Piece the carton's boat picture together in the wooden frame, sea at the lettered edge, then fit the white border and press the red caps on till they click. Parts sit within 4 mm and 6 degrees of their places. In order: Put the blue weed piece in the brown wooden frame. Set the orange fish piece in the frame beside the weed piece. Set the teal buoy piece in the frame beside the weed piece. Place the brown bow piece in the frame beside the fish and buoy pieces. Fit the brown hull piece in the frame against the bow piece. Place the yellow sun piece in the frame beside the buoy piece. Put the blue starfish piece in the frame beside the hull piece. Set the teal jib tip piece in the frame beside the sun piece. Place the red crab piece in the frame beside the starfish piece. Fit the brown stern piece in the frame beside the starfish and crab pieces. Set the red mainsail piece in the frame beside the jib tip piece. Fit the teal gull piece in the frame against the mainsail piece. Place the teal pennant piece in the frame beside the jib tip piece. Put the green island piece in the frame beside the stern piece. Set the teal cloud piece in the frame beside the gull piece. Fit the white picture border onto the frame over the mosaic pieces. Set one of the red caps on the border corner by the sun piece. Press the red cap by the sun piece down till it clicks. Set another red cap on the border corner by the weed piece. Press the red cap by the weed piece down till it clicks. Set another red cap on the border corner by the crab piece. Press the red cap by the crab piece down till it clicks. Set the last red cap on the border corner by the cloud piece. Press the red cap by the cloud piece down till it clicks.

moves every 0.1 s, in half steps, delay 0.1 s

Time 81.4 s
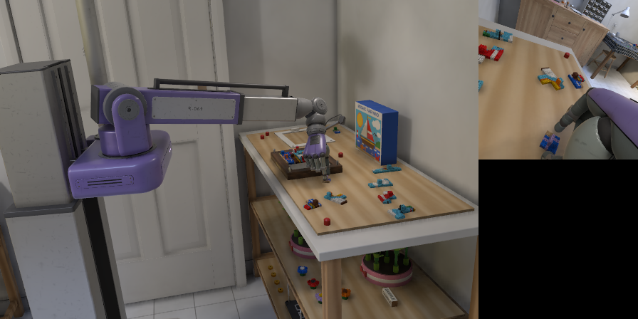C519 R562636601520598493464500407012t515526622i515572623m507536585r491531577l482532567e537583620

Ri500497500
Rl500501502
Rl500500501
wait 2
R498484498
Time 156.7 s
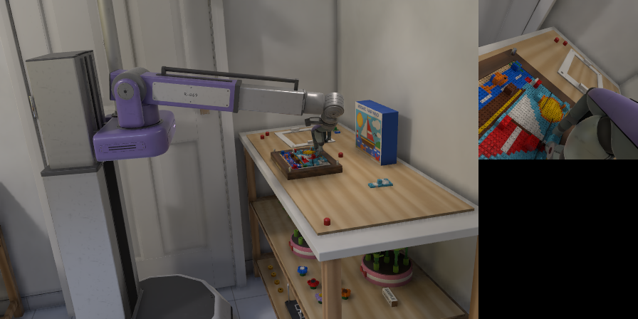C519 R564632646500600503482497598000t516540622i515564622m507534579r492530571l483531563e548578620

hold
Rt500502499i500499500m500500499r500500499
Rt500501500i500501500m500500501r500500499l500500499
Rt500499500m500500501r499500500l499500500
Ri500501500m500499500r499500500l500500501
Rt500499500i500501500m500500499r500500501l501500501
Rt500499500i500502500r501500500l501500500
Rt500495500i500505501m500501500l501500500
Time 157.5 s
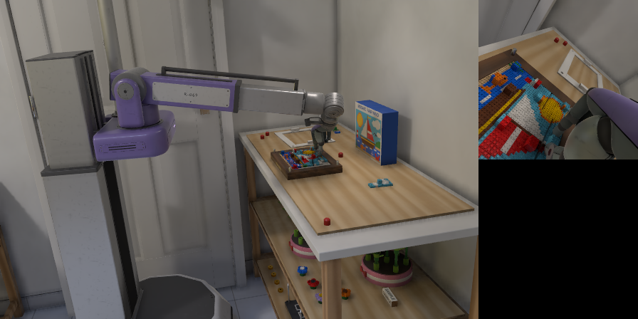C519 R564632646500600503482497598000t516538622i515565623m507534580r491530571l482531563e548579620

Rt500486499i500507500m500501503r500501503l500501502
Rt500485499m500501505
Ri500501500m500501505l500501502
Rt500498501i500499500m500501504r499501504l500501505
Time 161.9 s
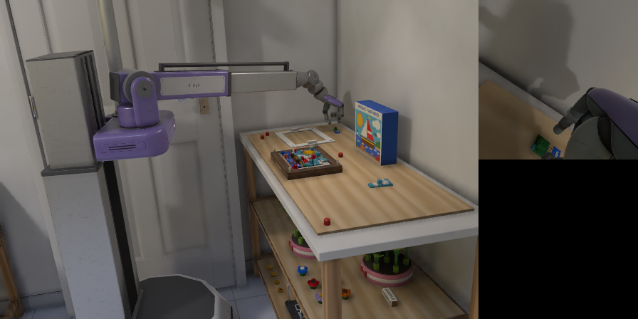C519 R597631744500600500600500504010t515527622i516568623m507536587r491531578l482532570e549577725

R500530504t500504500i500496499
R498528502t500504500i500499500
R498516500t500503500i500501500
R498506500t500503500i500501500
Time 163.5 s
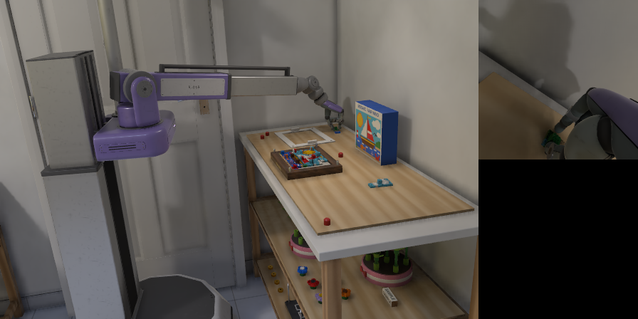C519 R598637745500600500600500504000t515540623i515571623m507537587r491531578l482532570e549582726

Rt499504499i500496499
Ri501497500
Rt500504500
Rt500501499i500503500
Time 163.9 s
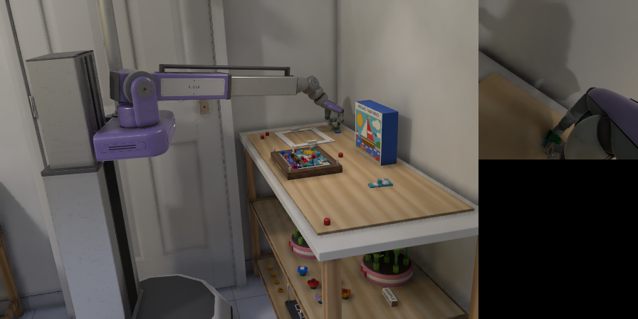C519 R598637745500600500600500504000t515540623i516565623m506537587r491532578l482533570e549582726

Rt501506497i499500500m500499497r500499497l501499498
Rt500508497i500496499m500498496r500499496l501499497
Rm500498496r500499496l501499496
Rm500498496r500499496l501500497
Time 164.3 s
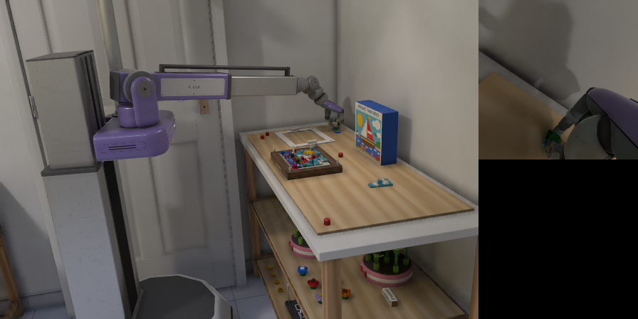C519 R598637745500600500600500504000t515541622i515565622m506536585r491531575l482531567e549582726

R498494498t500507498i500497500m500498496r500499496l501500497
R498482498m500498496r500499496
R497466494500502500500m500498496
R490444479500508500500
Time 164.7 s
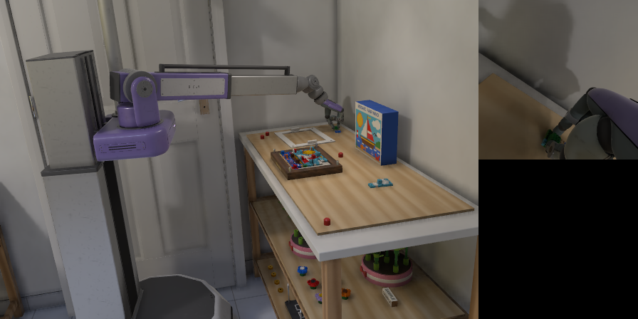C519 R597634745500600500600500503000t515542622i515565623m506536582r492530572l482531564e549580726

R482430454500514500500
R469440421500524500500
R462460394500534500500m500498497r500500498
R455482379500540500500
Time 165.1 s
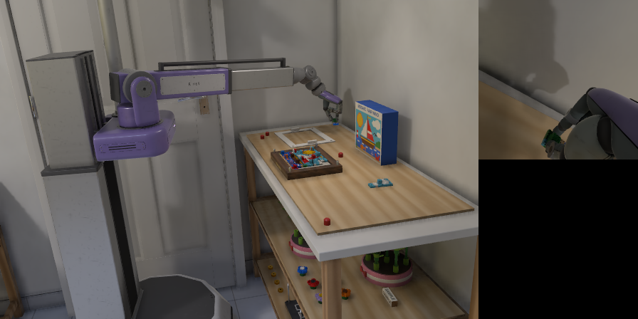C519 R592623732500600500599500488000t515542622i515565623m506535581r492530571l482531564e543570717

R453492377500540500500
R453498377498540500500
R453500375498540500500
R453500375498540500500
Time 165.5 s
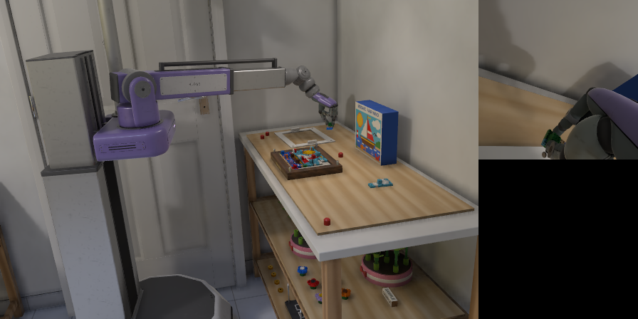C519 R583623708500600500593500462000t515542622i515565623m506535580r492530571l482531563e534570702

R453500375500540502500
R453500375500540502500
R453500375498540502500
R453500375498540500500
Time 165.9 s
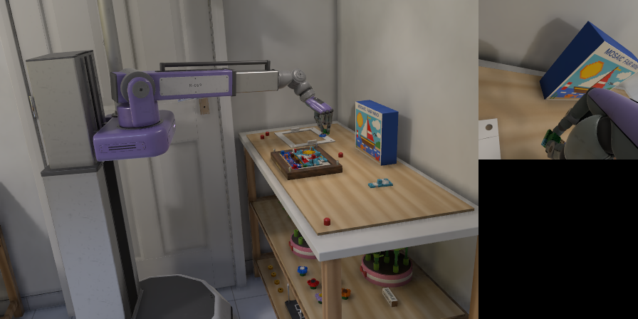C519 R574623684500600501579500439000t515542622i515565623m506535580r492530571l482531563e527570687

R454500373498542500500
R454498373498542500500
R453498375498540502500
R453500375500540502500
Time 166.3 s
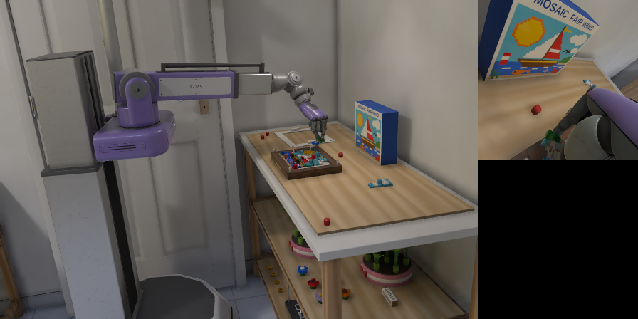C519 R566623663501600500562500422000t515542622i515565623m506535580r492530571l482531563e523570675

R455500375500540502500
R454500373498540500500
R455502377498540500500
R458512388498536500500
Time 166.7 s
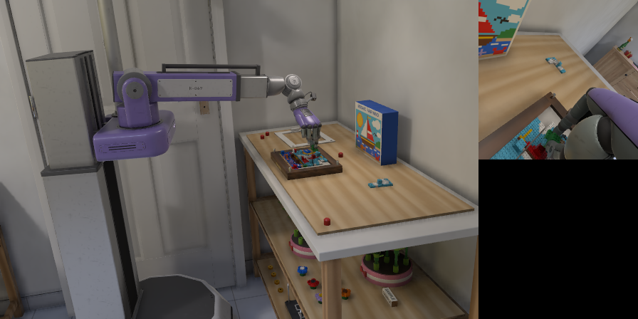C519 R556623636501600500536500407000t515542622i515565623m506535580r492530571l482531563e517569655

R465522406498530502500
R478530438498520502500
R491528471
R497518490500504500500
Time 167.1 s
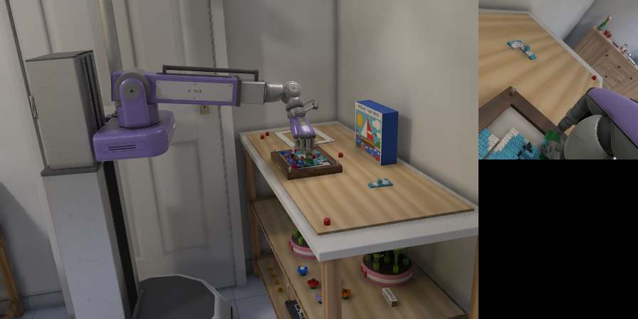C519 R551627623500600500523500403000t515542622i515565623m506535580r492530571l482531563e516572646

hold
hold
hold
R500502502498500498500
R500506504496502496500
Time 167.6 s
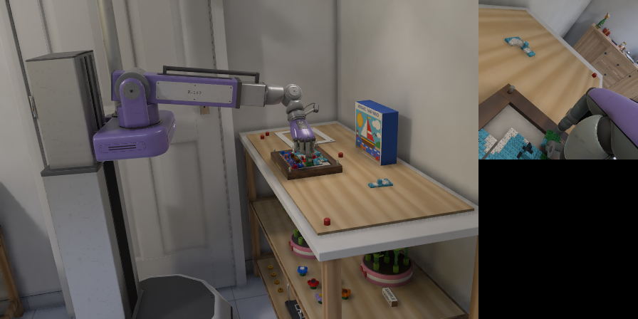C519 R551629623500600500521500402000t515542622i515565623m506535580r492530571l482531563e516575646

R500510504
R498510500
R498510498
R498508498
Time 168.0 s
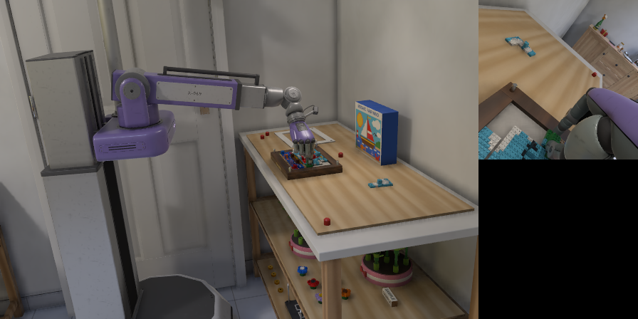C519 R551631623502600498521498402000t515542622i515565623m506535580r492530571l482531563e516576647

R496504498
R492502497
hold
hold
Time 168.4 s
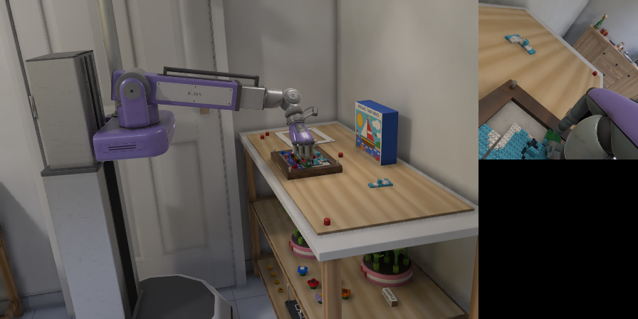C519 R550632623502600498521498402000t516542622i515565623m506535580r492530571l482531563e515578646

hold
Rt500503499i500499500m500499499r500500499
R498498500t501500500i501500500m500500501r500500499
Rt500499500i500501500m500501500r499500500
Rm500500499r499500500
Rt499499500i499501500m500500499r500500499
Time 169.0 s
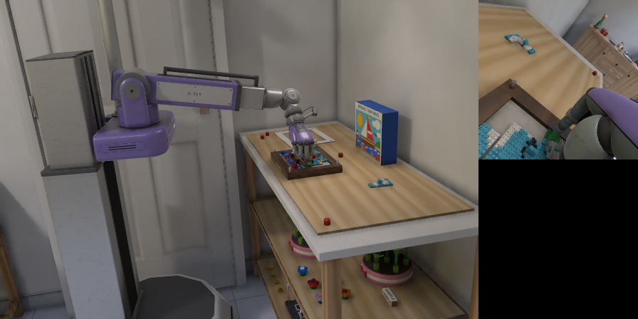C519 R550632623502600498521498402000t516541622i516566623m506535581r492530571l482531563e515577647

Ri500502500r500500499
Rt500495500i500505500m500499500r501500500
Rt500488500i500507500m500500502r500501503l500500502
Rt500487500i500505500m500501503
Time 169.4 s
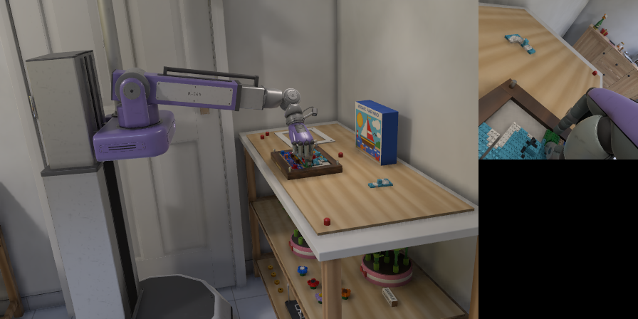C519 R550632623502600498521498402000t516537622i515570623m506535580r492530572l482531564e515577647

Rt499491500i500502500m500501503r499501503l500501502
Ri500499500m500501503r500501503l500501502
Ri500498500l500501502
Ri500497500m500501502r500500502l500500505
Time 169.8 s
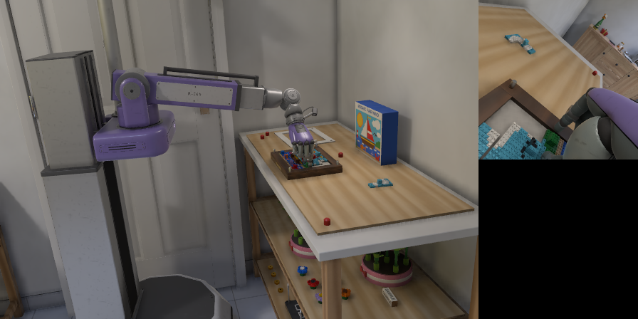C519 R550632623502600498521498402012t515527622i515572623m506536584r491531576l482532566e515577647

Ri500497500m500500502r500500502l500500504
hold
R500498498
hold
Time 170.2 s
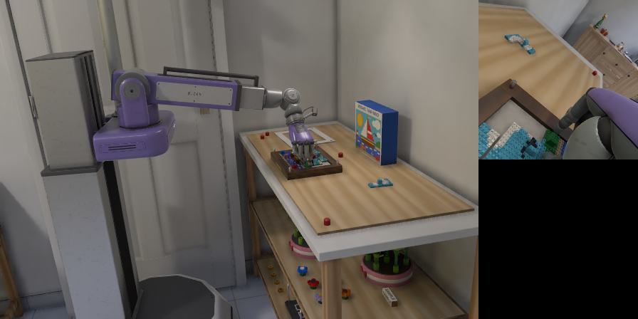C519 R550632623502600498521498402011t515526622i515569623m506536586r492531578l482532570e515577647

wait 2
R498482498
R503466494
R528456477500502500500
R561456453500504500500
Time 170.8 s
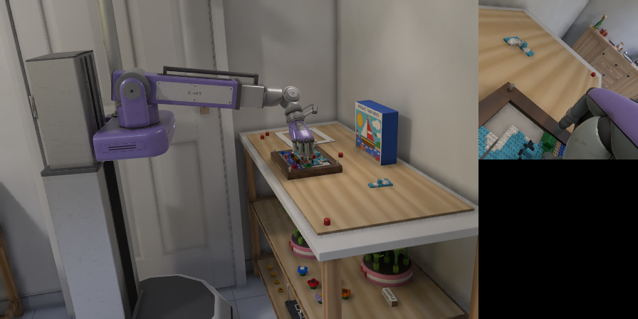C519 R550629623502600498521498402011t515526622i515569623m506536586r492531578l482532570e515575646

R591468430500508500500
R606482418502508500500
R611496414502508500500
R611498414500508500500
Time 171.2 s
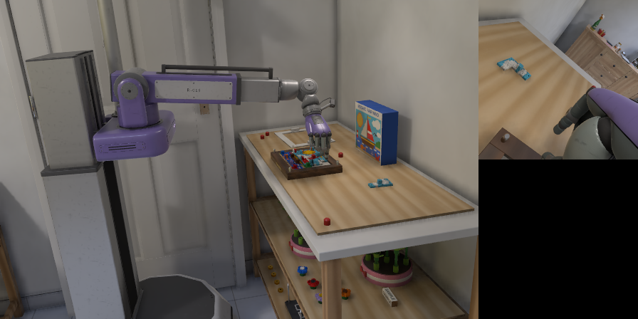C519 R569623609501600499516499401011t515526622i515569623m506536586r492531578l482532570e538570633

R612500414500508500500
R612502414500508500500
R604514419500508500500
R589526430500506500500
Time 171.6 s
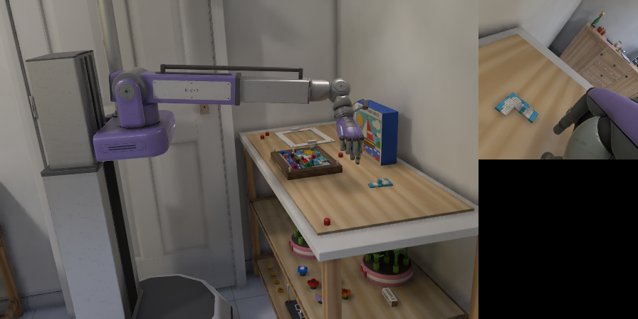C519 R591623592500600500510500401011t515526622i515569623m506536586r492531578l482532570e562571619

R556534455500504498500
R528534477
R507522493
hold
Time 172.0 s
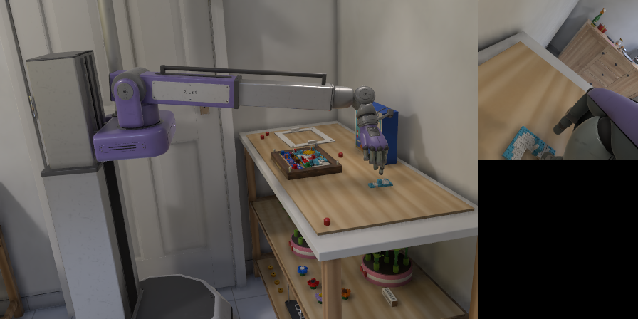C519 R601630584500600500508500400011t515526622i515569623m506536586r492531578l482532570e570576613

R498500500
hold
hold
R502514502t500504499i500495499
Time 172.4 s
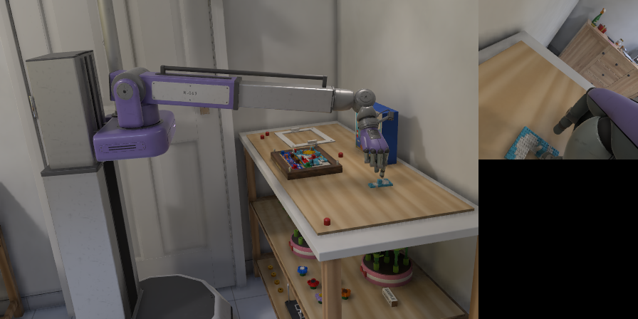C519 R601630584500600500508500400011t515526622i515569623m506536586r492531578l482532570e570577613

R502528504t500506499i500493499
R502532504t500505500i500496500
R500522502t500504500
R498510500t500503500
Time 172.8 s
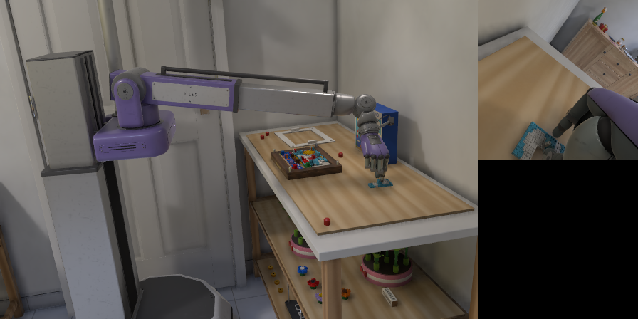C519 R602636584500600500508500400003t515532622i516564622m506536586r492531578l482532570e571581614

R498504500t500504500i501497499
Rt500504500i501495499
Rt500504500i500499500
Rt500502500i499505501
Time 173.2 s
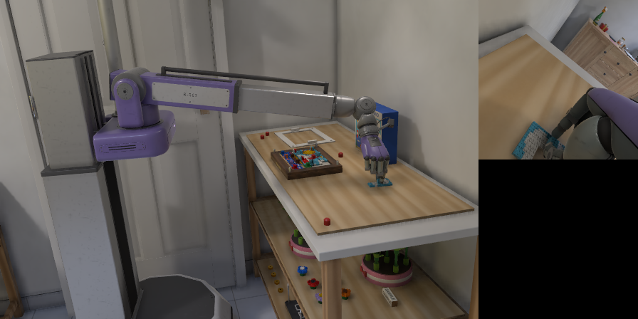C519 R602636584500600500508500400000t515536622i516561622m506536586r492531578l482532570e571582614

Rt500503498i499503500m500500499r500500498l501500499
Rt500506498i500498499m500499496r500499496l501500497
Rm500498496r500499496l501499497
Ri500497500m500498496r500499496l501499497
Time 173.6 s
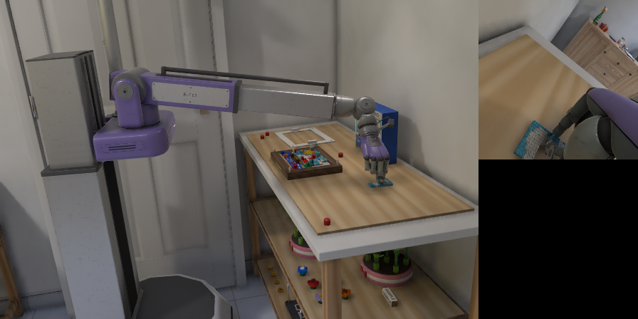C519 R602636584500600500508500400000t515539621i516563622m506535583r492531576l482532568e571582614

Rm501498496r500499496l501500497
Rr500499496
Rm500499497
Rt500504499r500500497l501500499
R498490500
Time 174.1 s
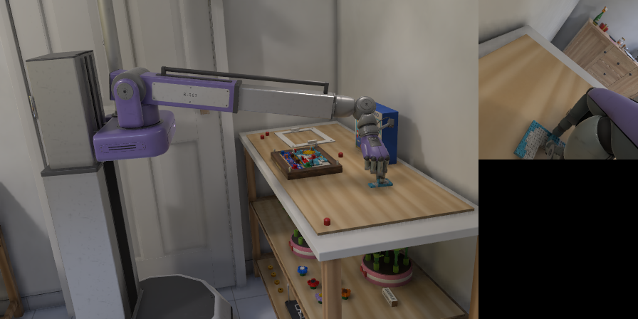C519 R602636584500600500508500400000t515539621i516563622m507534580r492530572l483531564e571582614

R498478500
R489458507
R474436522
R452432546500498500500
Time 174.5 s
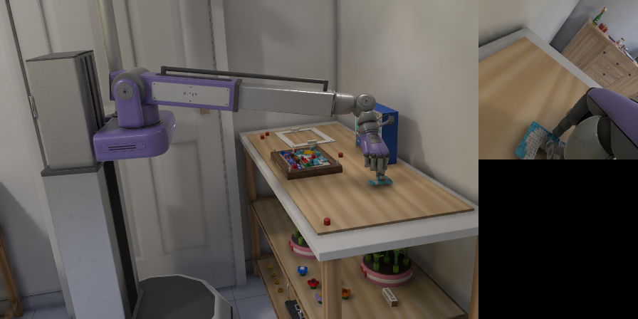C519 R601631585500600500508500400000t515539621i516563622m506534579r492530571l483531563e569576616

R425450569500496500500
R410474584500494500500
R403490591500494502500
R403498593500494502500
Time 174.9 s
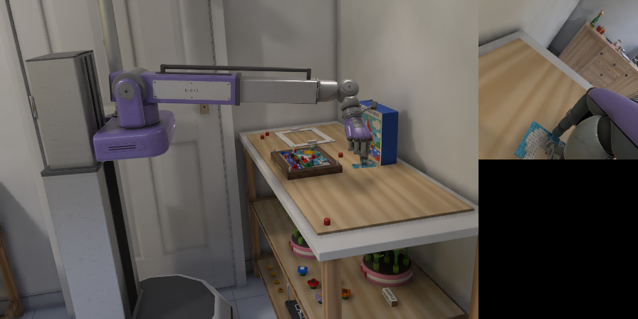C519 R587623599501600500511500401000t515539621i516563622m506534579r492530571l483531563e552570629

R403500593500494502500
R407506588500494500500
R414516580502494500500
R434526560
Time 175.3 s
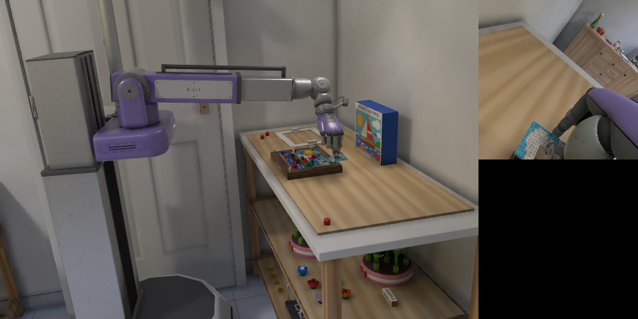C519 R568623617501600499515499401000t515539621i516563622m506534579r492530571l483531563e533571644

R463530535502498502500
R485524515
R496512504
hold
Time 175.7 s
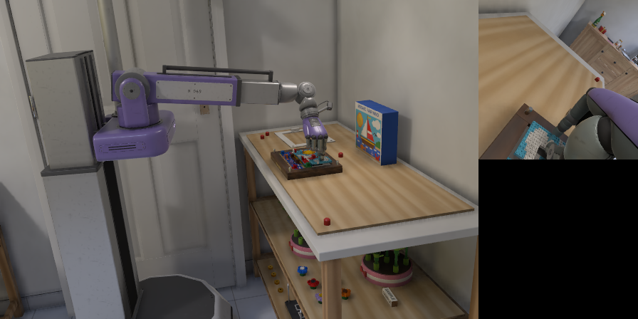C519 R562628624500600499516499401000t515539621i516563622m506534579r492530571l483531563e529574647

hold
hold
R498502498500502496500
R498506498501502492500
R498508498
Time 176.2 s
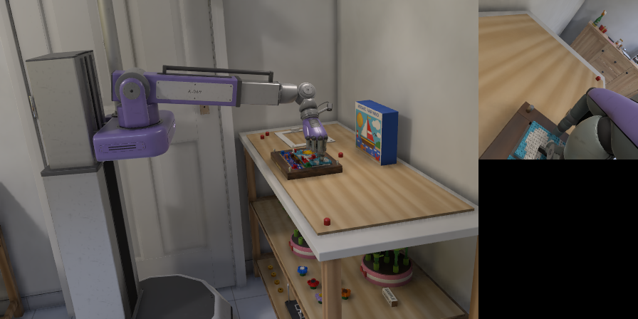C519 R562629624501600500515500401000t515539621i516563622m506534579r492530571l483531563e528575647

R498510498500500496500
R498510498t501505499i500497500
R498508500
R500504500
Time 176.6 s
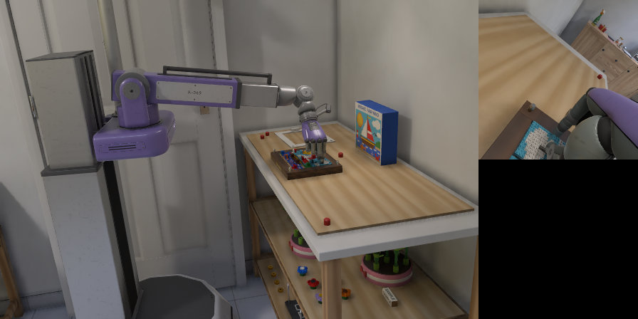C519 R562631624504600500515499401000t515539622i516563622m506534579r492530571l483531563e527577647

hold
hold
R498498498
hold
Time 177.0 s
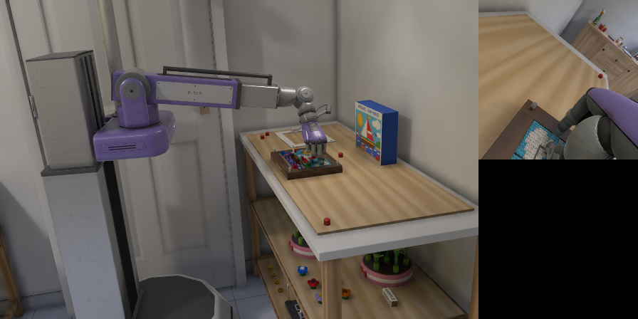C519 R562632624504600500515499401000t516540622i516563622m506534579r492530571l483531563e527577647

Rt500502499i500498500r500500499
Rt500501500i500501500r500500501l500500501
Rt500499500r499500500l499500500
Ri500501500r500500499l501500500
Rt500499500i500501500r500500499l501500500
Rt500499500
Rt500495500i499505500m500500501r500500501
Rt500489500i500507500m500501503r500501503l500500502
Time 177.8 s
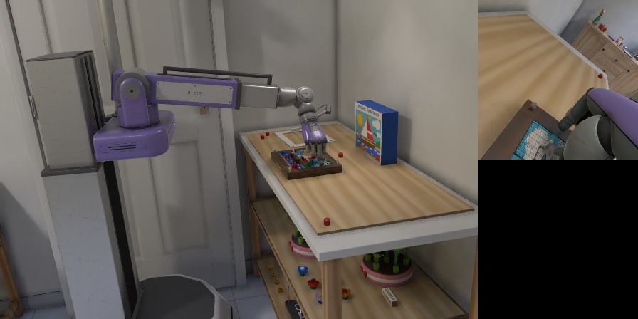C519 R562632624504600500515499401000t515537622i515565623m506533579r492530571l483531563e527577647

Rt500490500i500505500l500501506
Ri500502500m500501503r499501503
Rt500497500i500499500m500501503r499501503l500501505
Rm500501503r499500502
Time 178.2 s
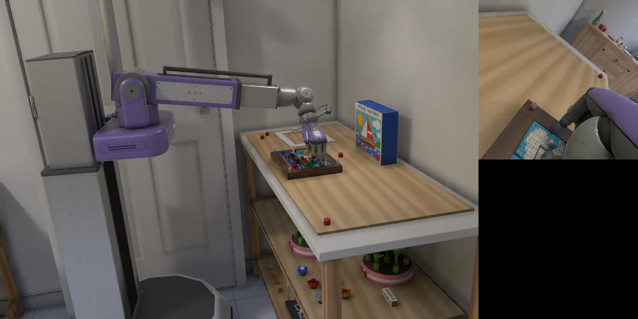C519 R562632624504600500515499401011t515527622i515570623m506535584r491531577l482532569e527577647

Rm500501503r500500502l500501502
hold
Rm500501502
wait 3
R498482498
R498466498
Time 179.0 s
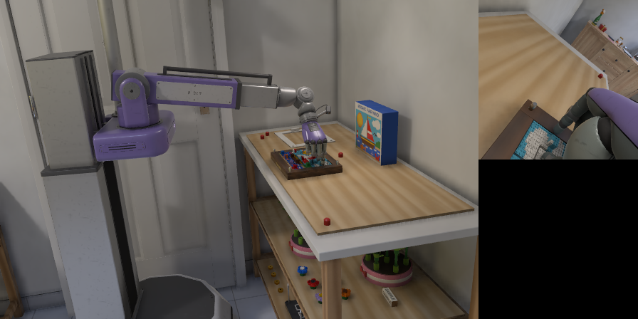C519 R562631624504600500515499401011t515526622i515570623m506536587r492531578l482532570e527577647

R498456498
R498460500
R500474500
R498488500
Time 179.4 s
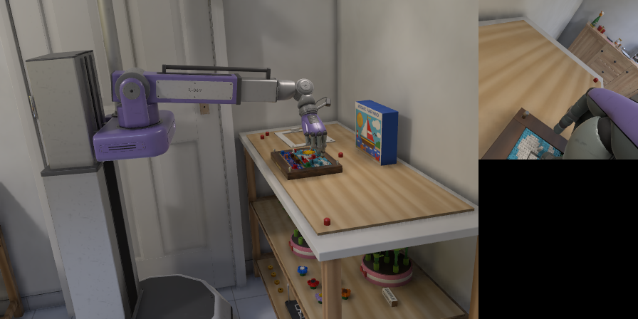C519 R562624624504600500515499401011t515526622i515570623m506536587r492531578l482532570e527572647

hold
R498498498
hold
Rt500499500i500501500
Rt499491501i499510500
Rt499479502i499522499
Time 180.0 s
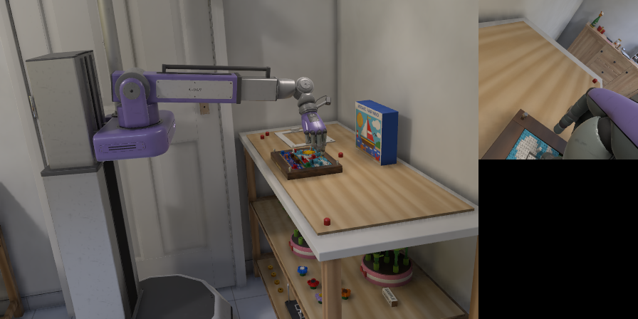C519 R562623624504600500515499401015t515524622i515572623m506536587r492531578l482532570e527570647

Rt500473501i500528496
Rt501476499i501523495
Rt501483498
hold
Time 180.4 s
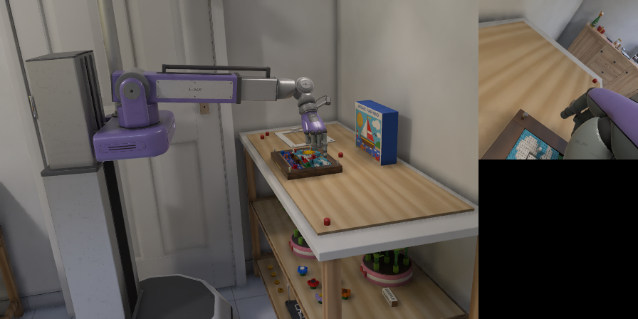C519 R562623624504600500515499401060t515494623i515602619m506536587r492531578l482532570e527570647

hold
hold
R499498514t500503500i500497501
R501500532502500500500t500507500i500494502
R502500564504498502500t500509500i500491503
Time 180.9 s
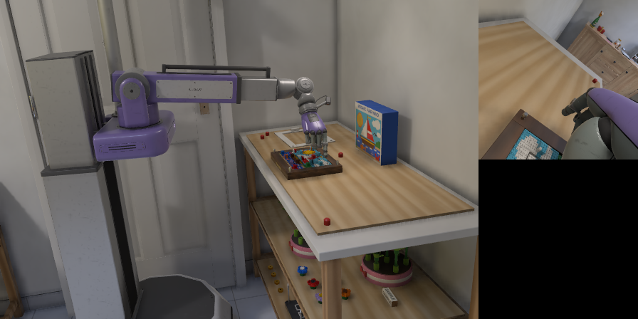C519 R562623625504600500515499401063t515491622i516603619m506536587r492531578l482532570e527570648

R503500593506496503500t500510500i500490503
R503500615506496503500t500509497i500490497
R504500627506496503500t500511489i500490490
R506500633506496503500t500510487i500490485
